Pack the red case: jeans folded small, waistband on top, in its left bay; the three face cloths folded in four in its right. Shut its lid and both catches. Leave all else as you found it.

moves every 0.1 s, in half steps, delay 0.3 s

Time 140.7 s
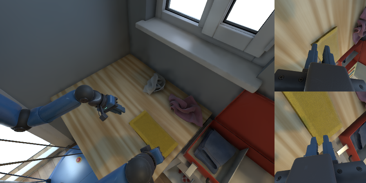C553 R521659285534586538587456523015e435637230 L479657336558581508581442504016e373637314

R489494524501522517500 L491490528522520514500
R488496526499522516500 L492494526519522515500
R488498526497522515504 L492496526517526514504
R490500527496524514500 L494496527514528512500
R490500527495526511507 L496496528511528512507
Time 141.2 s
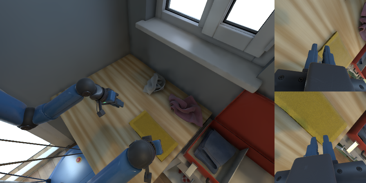C553 R518657292527591531596471504015e442637235 L477654344549586515586455476016e379636316

R489500528495526508500 L496498531510530511500
R489500531495526508504 L498496532508530510510
R488502533495526508500 L500498533510530511500
R487502534495526508503 L501496534510530511503
R486502536493526510500 L503498535510530511500
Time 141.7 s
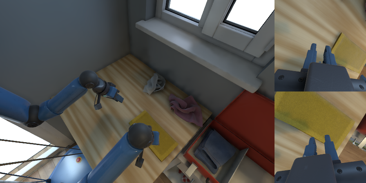C553 R515657300523595521596481481026e447636241 L476653352543589513580469449026e384635319

R484502539493526510503 L504498538510530511503
R483502541495526508500 L505498539510530511500
R484502542495526508504 L505498539508530513500
R483504544495526508500 L506498542510530511500
R482506546493526510503 L507498543510530511505
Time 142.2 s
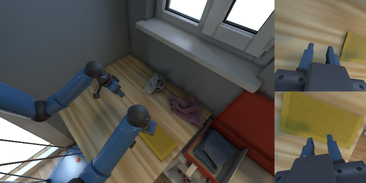C553 R512658309519598511591487461032e452634248 L477652360538592510566481427032e390633324

R482506546493526510500 L509498544510530511500
R481506547495526508503 L510498547510530511503
R480508549496526509500 L510498547510530511500
R481508550496524509500 L509498544510530511500
R484506542496520507500 L508500539508524510500
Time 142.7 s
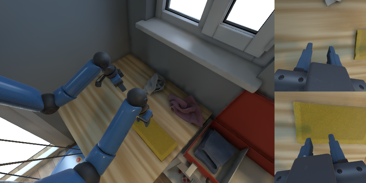C553 R507659322512599500578491438042e457629262 L479652373529595508541495409040e400628333

R486506532497516505500 L507500529506518506500
R492504516 L505498515503510502500
R498500503500502500503 L499498504502504501503
L498498499
R500498500
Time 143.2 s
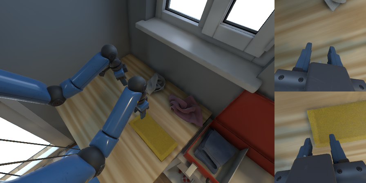C553 R502662333504600494565493424042e460624271 L482652384523597508519504402040e406623338

hold
L500500500500498500503
L500500500500498500503
L500500500500500500503
L498498499500500500503
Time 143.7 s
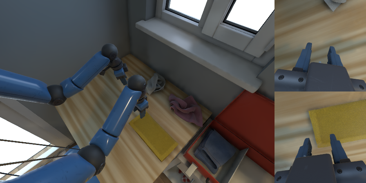C553 R502662334505600494565493424045e460624271 L481652384523597509519504402040e406623338

hold
L500500500
hold
hold
hold
